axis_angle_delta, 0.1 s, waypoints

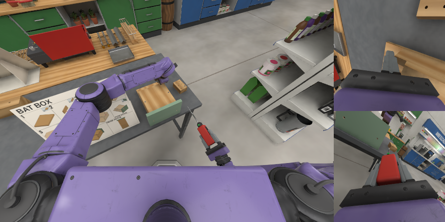R 303 -212 53, 92 38 -7, 32 -66 68, 46. L 667 52 89, 45 23 -87, -77 -40 -50, 0. Base. Head 0 60. Camera 117 -1 637, 50 0 -87, 0 -100 0

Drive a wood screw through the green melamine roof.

right position: -3.9 3.8 -0.1; rotation: 0.85 0.00 0.53 4.7; gripper: 3.6
left position: 0.0 0.1 0.1; gripper: 0.0
base: 0.0 0.0 0.0
head: 0.0 -0.7
